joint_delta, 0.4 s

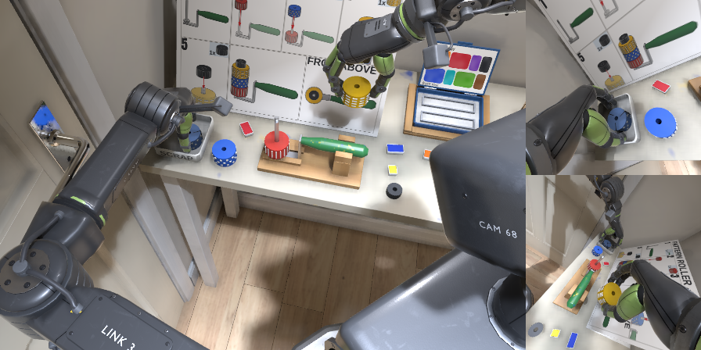R joints 124 60 -113 123 -84 52 -162, 421 -159 978, 1 -1 -100, 71 71 0, 40, tips 16 18 124, 24 73 125, 6 73 125, -11 43 56, -22 42 51. L joints 84 32 -91 83 -112 51 -150, 602 86 835, 0 -1 -100, -88 48 0, 59, tips 14 -10 125, 24 -84 126, 7 -83 126, -10 -42 58, -22 -41 52. Torso joints 332. Base. Camera 39 235 1567, 46 -25 -85, -52 -85 -3

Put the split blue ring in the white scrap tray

R500500500500500500500485t500512498i499494499m500493498r500500500l501500500 L549510521546546552480505t500503500i500498500m500497500r500501506l501503505 B500500500
